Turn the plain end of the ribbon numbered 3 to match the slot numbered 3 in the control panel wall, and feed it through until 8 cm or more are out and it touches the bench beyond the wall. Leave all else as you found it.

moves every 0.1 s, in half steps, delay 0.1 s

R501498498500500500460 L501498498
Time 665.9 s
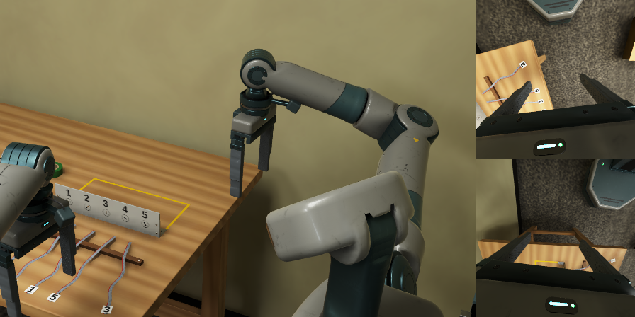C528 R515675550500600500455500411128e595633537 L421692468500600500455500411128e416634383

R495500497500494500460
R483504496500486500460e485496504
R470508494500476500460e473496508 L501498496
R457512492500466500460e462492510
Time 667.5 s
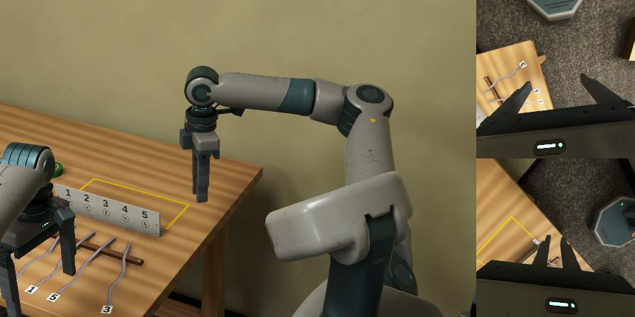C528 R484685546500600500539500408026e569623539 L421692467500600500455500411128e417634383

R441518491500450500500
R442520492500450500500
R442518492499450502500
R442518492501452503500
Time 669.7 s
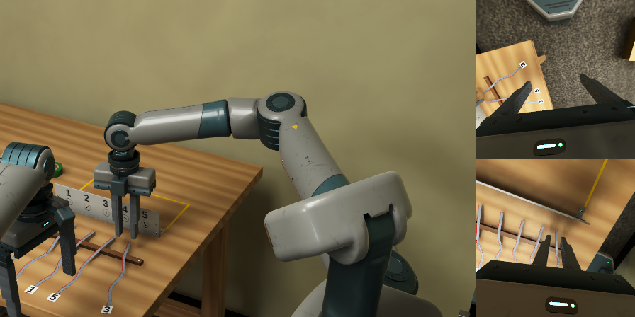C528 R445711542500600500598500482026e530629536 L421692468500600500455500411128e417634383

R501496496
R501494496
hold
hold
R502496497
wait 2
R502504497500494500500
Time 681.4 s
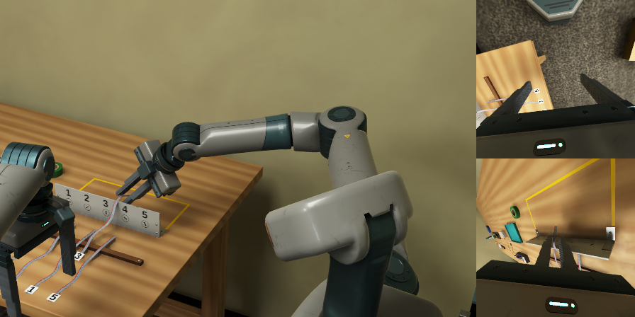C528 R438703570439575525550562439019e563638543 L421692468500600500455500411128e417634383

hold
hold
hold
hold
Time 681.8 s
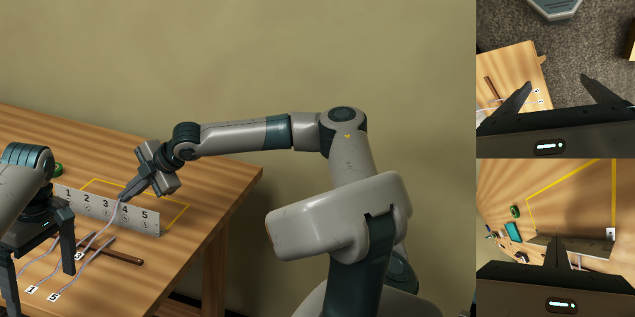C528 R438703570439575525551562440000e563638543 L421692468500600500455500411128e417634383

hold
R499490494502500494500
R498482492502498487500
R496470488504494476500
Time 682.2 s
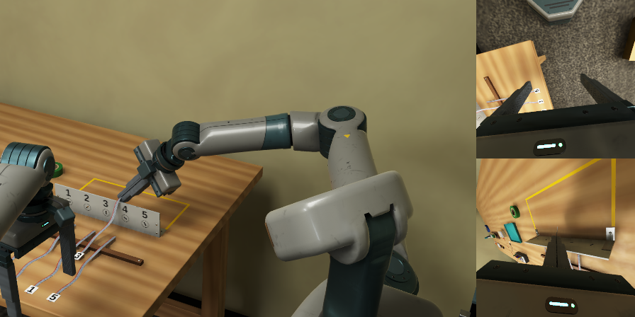C528 R437703570441576525553560440000e561637543 L421692468500600500455500411128e416634383

R496462485507492469500
R494458481507490461500
R493458478510490458500
R491466472509490455500
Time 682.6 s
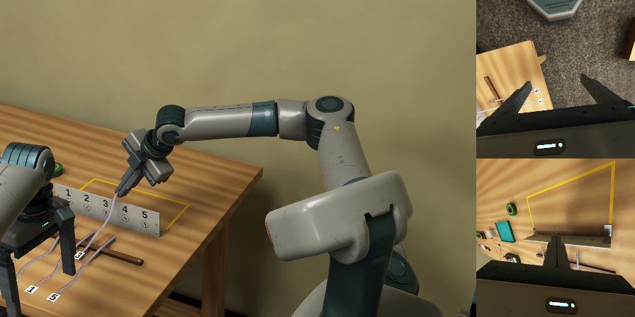C528 R436697568455586525566551445000e551630541 L421692467500600500455500411128e416634383

R486478464510490454500
R481492457509490452500e379454460
R477502452509488452500
R475508451510488454500
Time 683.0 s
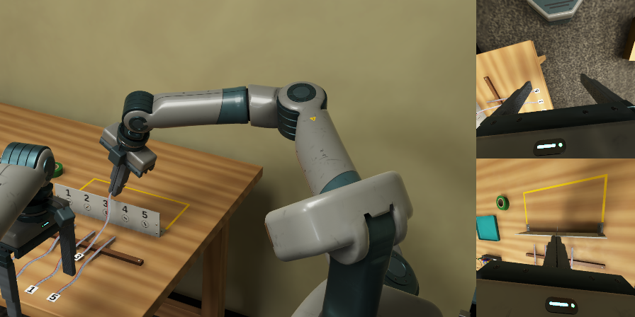C528 R433695562477593527581534452000e534622535 L421692468500600500455500411128e417634383

R475510448510488454500
R477514452509490455500
R477516460508490457500
R477526470508492464500
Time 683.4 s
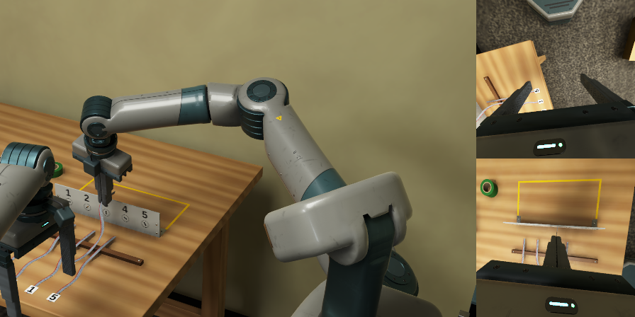C528 R429698555499595531590515459000e515620527 L421692467500600500455500411128e417634383

R475538480507494473500e408544461
R477552494505496479500
R478562507503496485500
R482562512502496490500
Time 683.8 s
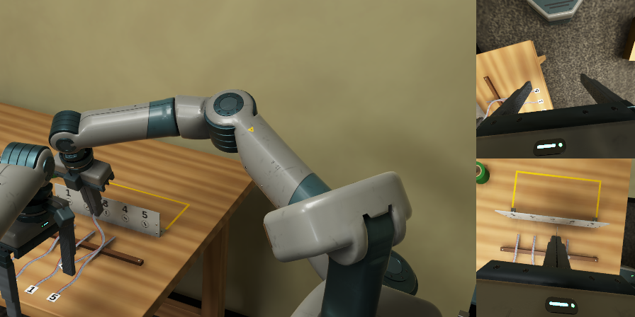C528 R425705553511593534592503462000e502627521 L421692468500600500455500411128e417634383

R486554513503498492500
R492542509
R498532506
R501520503
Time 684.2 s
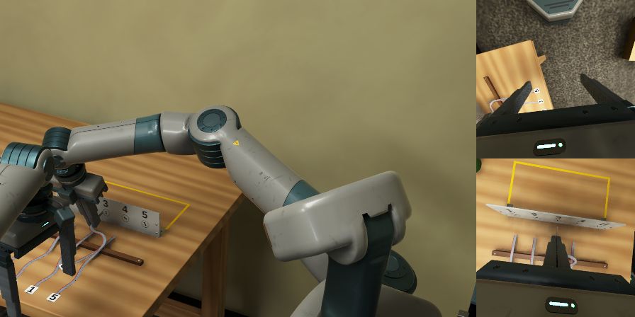C528 R423714555514593535593500463000e497633520 L421692468500600500455500411128e417634383

hold
R502502501
hold
hold
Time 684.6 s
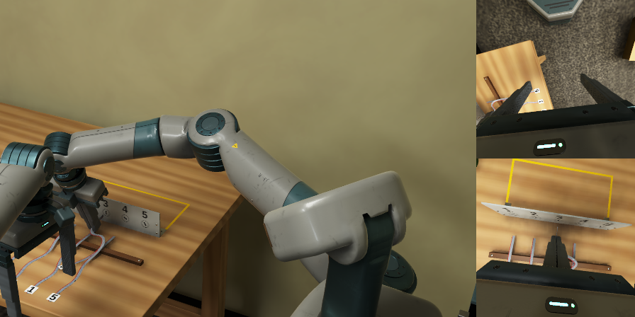C528 R423715556514593535593500463000e497634520 L421692468500600500455500411128e417634383

hold
hold
hold
hold
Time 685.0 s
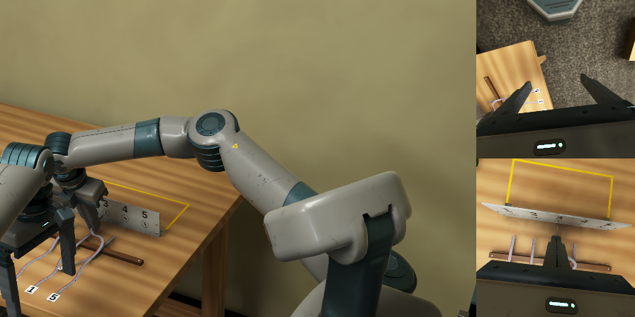C528 R423715556514593535593500463000e497634520 L421692468500600500455500411128e417634383

hold
hold
hold
hold
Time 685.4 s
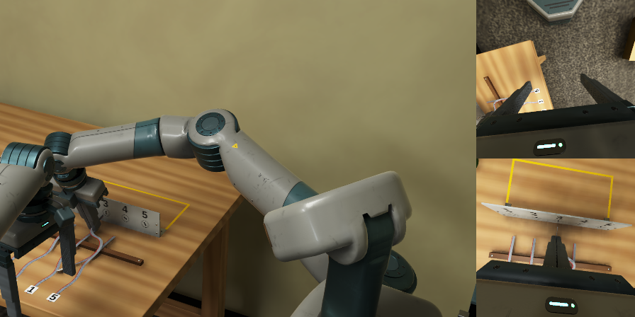C528 R423715556514593535593500463000e497634520 L421692468500600500455500411128e417634383

hold
hold
hold
hold
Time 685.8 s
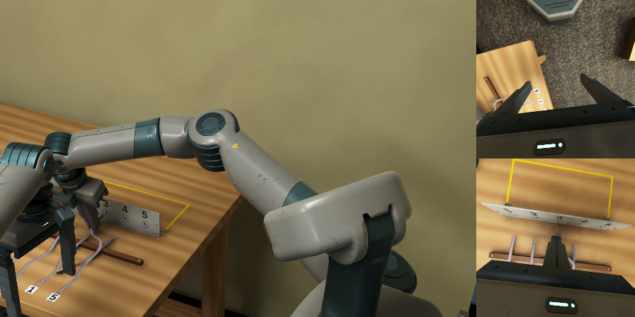C528 R423715556514593535593500463000e497634520 L421692468500600500455500411128e417634383

hold
R503496502496498502500
R505494506492498504500
R508494510492498504500
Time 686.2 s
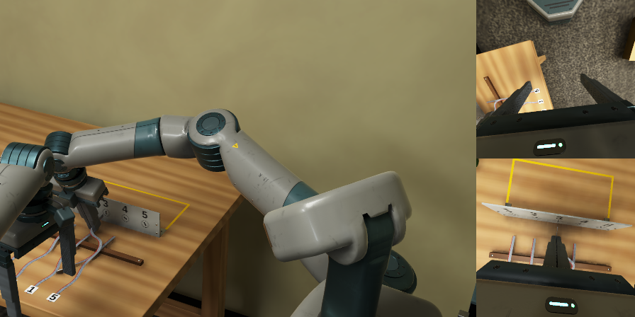C528 R424715557513593533593500463000e498634521 L421692467500600500455500411128e417634383

R508494510492498504500
R506496509
R506496509497500501500
R505496506
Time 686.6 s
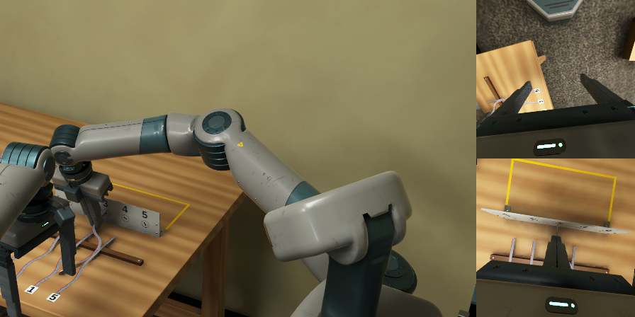C528 R424715559511595530593500464000e500634522 L421692468500600500455500411128e417634383

R506496509
R508496513
R511498520
R511498522
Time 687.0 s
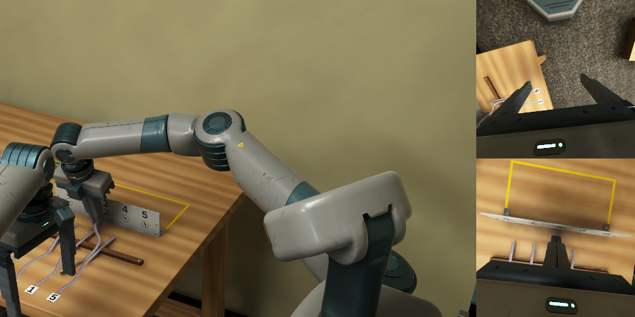C528 R425715561512595530593500464000e500635522 L421692467500600500455500411128e417634383

R512498521
R508498513
R505496506
hold
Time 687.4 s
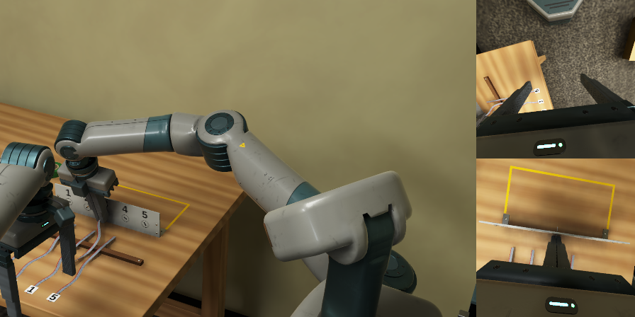C528 R427715564511595530593500464000e501636523 L421692468500600500455500411128e417634383

hold
hold
hold
hold
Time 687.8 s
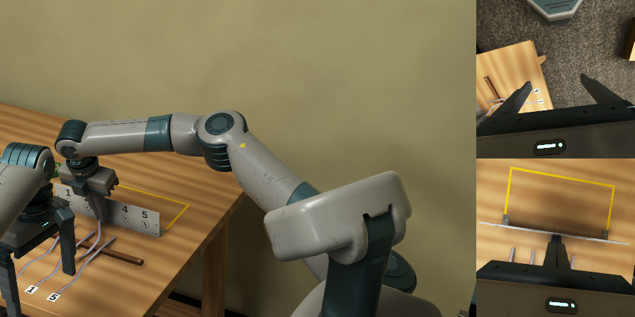C528 R427715564512595530593500464000e501636523 L421692468500600500455500411128e417634383

hold
R502498497500500500522
hold
hold
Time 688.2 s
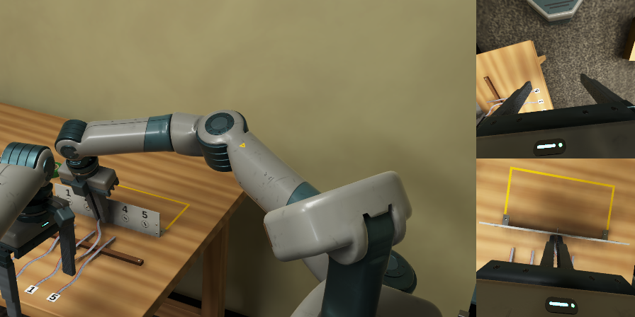C528 R427715564512595530593500464022e501636523 L421692468500600500455500411128e417634383

hold
hold
hold
R501496498
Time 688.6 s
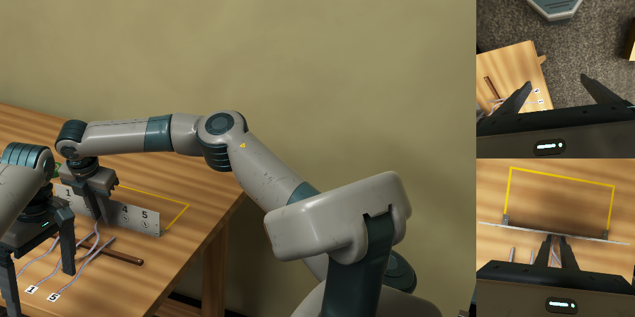C528 R427715564512595530593500464022e501636523 L421692468500600500455500411128e417634383

R501484496
R499466494e492486490
R498440492496500502500e494476491
R500420493489500505500e498468492
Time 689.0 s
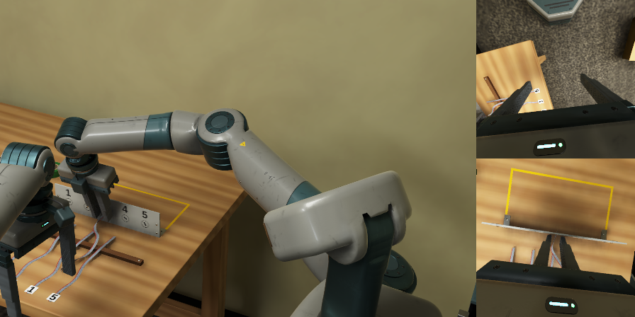C528 R426711564511595529593500464022e501633523 L421692468500600500455500411128e417634383

R503408499483500507500
R509408511476500510500
R516430530470500511500 L501498498
R523462550466500513500
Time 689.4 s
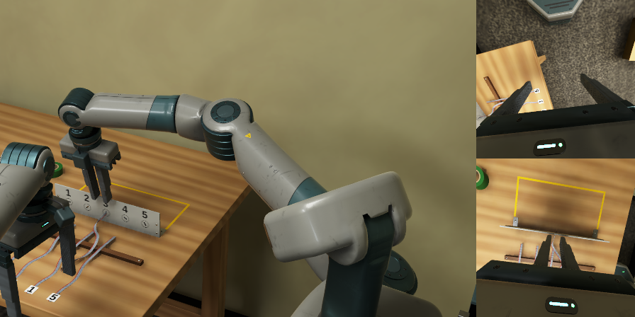C528 R427697566507598518593500464022e503629523 L421692467500600500455500411128e417634383

R523500550468500512500
R518538537473500511500
R510562517480500508500
R506572502487502505500
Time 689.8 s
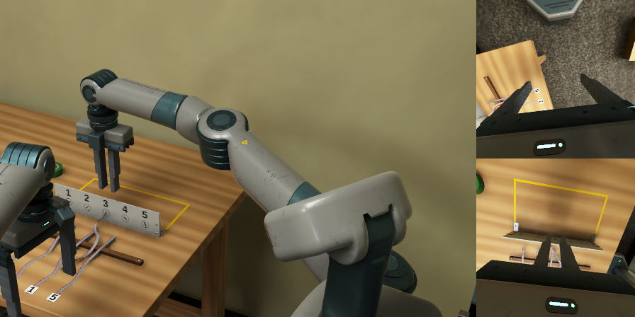C528 R430701573501600501593500464022e500637522 L421692468500600500455500411128e417634383

R503566495492502504500
R502552490495500504500
R501538488
R500530486
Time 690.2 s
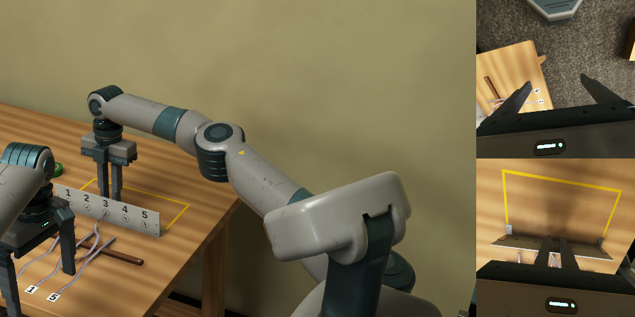C528 R430710572499600497593500463022e500643524 L421692468500600500455500411128e417634383

R499522487
hold
hold
hold
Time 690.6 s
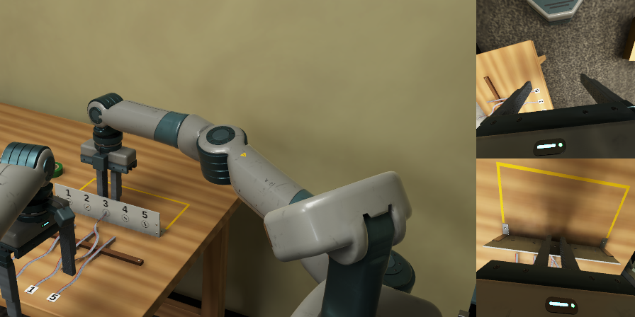C528 R429714571498600497593500463022e501644524 L421692468500600500455500411128e417634383

hold
R504498491
R504500488
hold
hold
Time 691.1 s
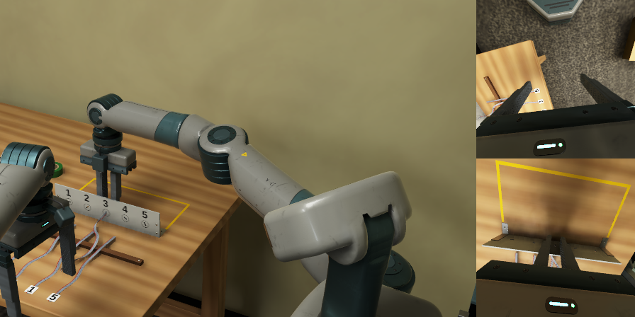C528 R429714571498600497593500463022e502644525 L421692468500600500455500411128e417634383

hold
hold
R503498492500500500477
hold
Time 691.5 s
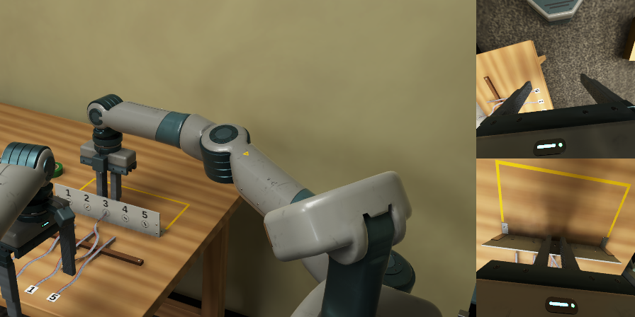C528 R429714571498600497593501463021e502644525 L421692468500600500455500411128e417634383

hold
hold
hold
hold
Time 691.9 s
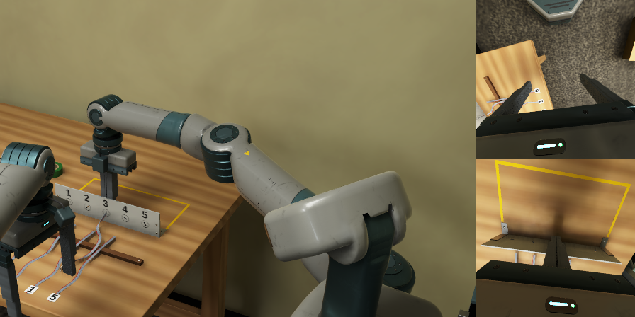C528 R429714571498600497593501463000e502643525 L421692468500600500455500411128e417634383

R506494502499500502500
R511490512499500504500e491500496
R514488522
R516486526501500506500
R515488525500500507500
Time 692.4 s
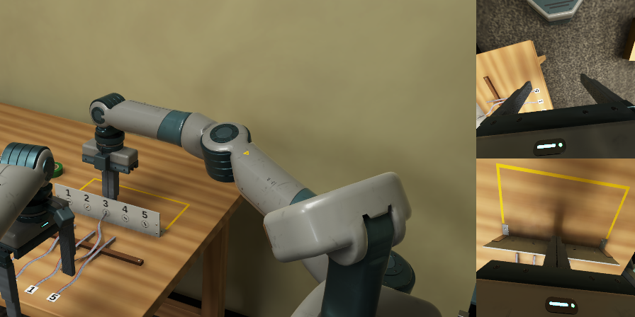C528 R430713573497600497593502463000e503643525 L421692467500600500455500411128e417634383

R516492526502500508500
R519500533503500514500
R521508536504500519500
R525512544505500525500
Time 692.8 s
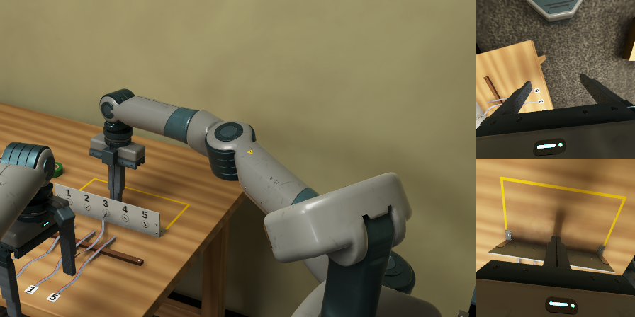C528 R433713578491600497593507463000e509643529 L421692468500600500455500411128e417634383

R527514545503498527500
R525514544503498524500
R525512542502498521500
R523512538501500516500
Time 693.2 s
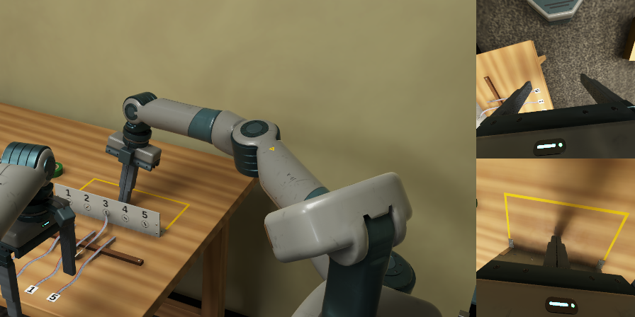C528 R437715586478598499591520464000e521645535 L421692468500600500455500411128e417634383

R520510534501500513500
R514504522
R509500511
hold
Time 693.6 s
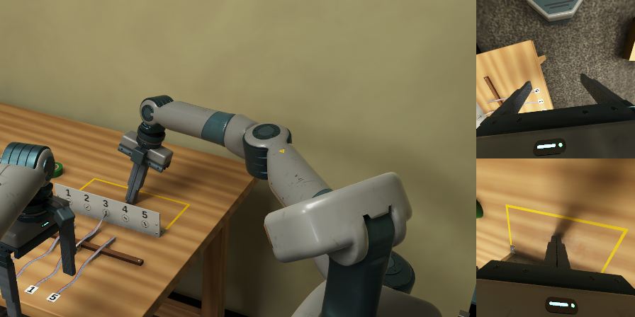C528 R439717592471596499590527464000e524648537 L421692468500600500455500411128e417634383

R502498497502500501500
hold
hold
R502496497
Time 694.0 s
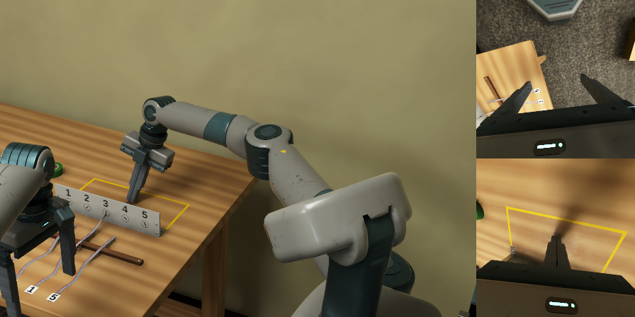C528 R439717592471596500589527465000e525648537 L421692468500600500455500411128e417634383

R502496497500500500516
hold
hold
hold
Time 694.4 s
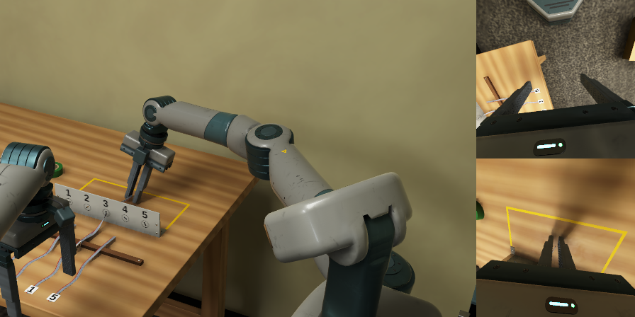C528 R439717592471596500589527465016e525648537 L421692468500600500455500411128e417634383

hold
hold
R503490495
R505474496
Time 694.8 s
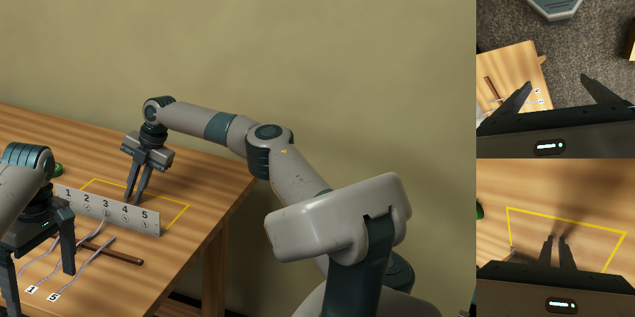C528 R439717592471596500589527465016e525648537 L421692468500600500455500411128e417634383

R507456493e502474497
R511440488
R513424482
R513410475
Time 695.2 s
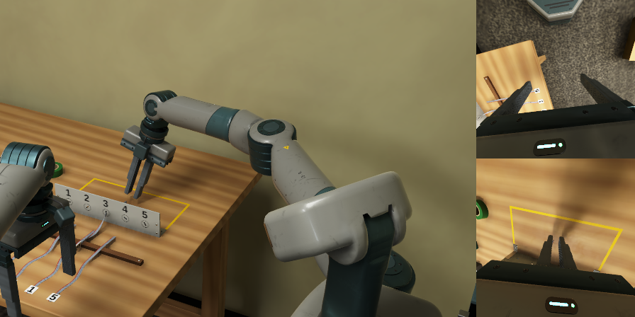C528 R440711591471596500589527465016e528642538 L421692468500600500455500411128e417634383

R512406469
R511408471
R511420474
R509436480
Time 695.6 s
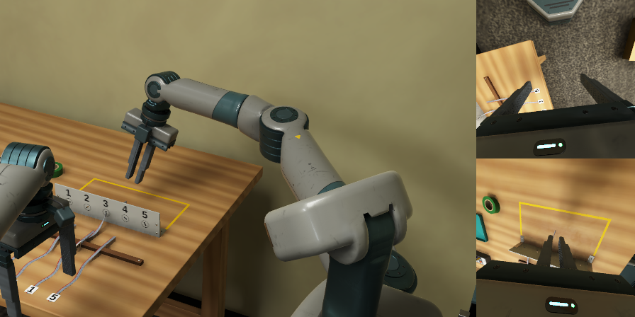C528 R442697587470596500589528465016e533635538 L421692468500600500455500411128e417634383

R506456485
hold
R503488492
hold
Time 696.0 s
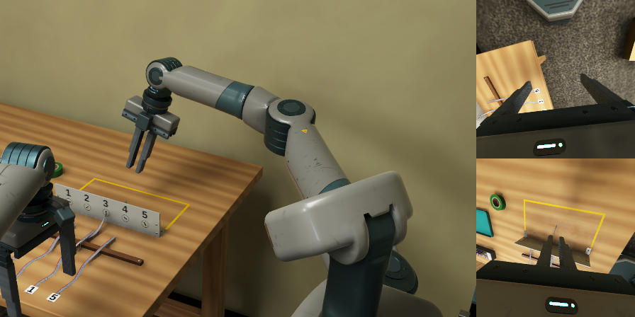C528 R443690586471596500589527465016e534633538 L421692468500600500455500411128e417634383

hold
hold
hold
hold
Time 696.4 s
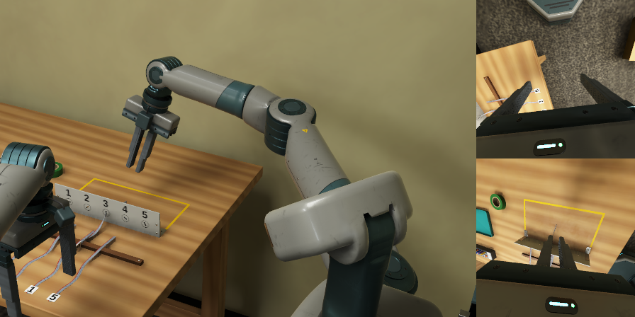C528 R443690585471596500590527465016e534633538 L421692468500600500455500411128e417634383

hold
hold
hold
hold
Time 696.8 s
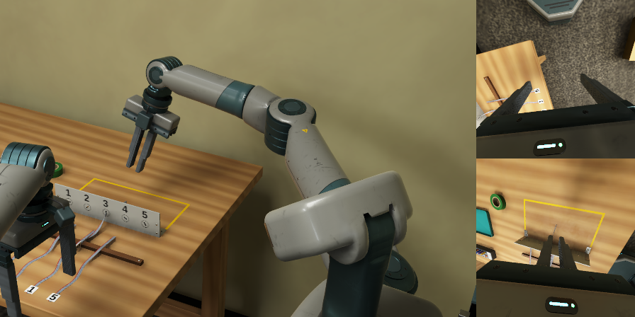C528 R443690585471596500590527465016e534633538 L421692468500600500455500411128e417634383

done
